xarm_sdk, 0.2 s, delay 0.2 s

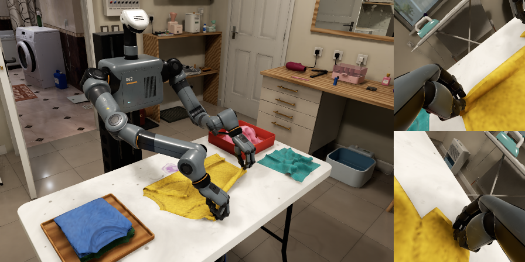R 777 -140 15, -4 -2 -100, 88 47 -5, 0, tips 18 44 120, 25 59 123, 6 56 122, -13 42 57. L 672 148 48, 12 0 -99, -99 0 -12, 0, tips 18 -43 121, 25 -58 123, 6 -56 123, -14 -43 56. Base. Camera 1312 -778 735, -64 63 -43, 69 72 4
right.set_servo_cartesian([777.1, -140.1, 15.2, -177.2, 0.0, 118.0])
right.set_gripper_position(0)
right.move_thumb(17.9, 44.3, 119.8)
right.move_index(24.6, 58.8, 123.1)
right.move_middle(5.6, 56.4, 121.8)
right.move_ring(-13.4, 41.5, 57.1)
left.set_servo_cartesian([671.6, 147.6, 48.3, -173.1, 0.2, -90.2])
left.set_gripper_position(0)
left.move_thumb(17.8, -43.3, 120.6)
left.move_index(24.6, -58.4, 123.4)
left.move_middle(5.6, -55.7, 122.9)
left.move_ring(-13.5, -42.7, 56.5)
base.move(0.0, 0.0, 0.0)

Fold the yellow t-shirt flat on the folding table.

right.set_servo_cartesian([774.4, -141.7, 13.0, -177.1, 0.0, 118.0])
right.set_gripper_position(2)
right.move_thumb(18.9, 52.3, 117.1)
right.move_index(23.5, 50.9, 120.9)
right.move_middle(5.6, 52.4, 120.5)
right.move_ring(-13.4, 42.2, 56.9)
left.set_servo_cartesian([671.8, 147.4, 48.1, -173.1, 0.2, -90.2])
left.move_thumb(18.8, -49.5, 118.3)
left.move_index(24.6, -53.6, 121.7)
left.move_middle(5.6, -52.9, 121.7)
left.move_ring(-13.4, -42.4, 56.7)
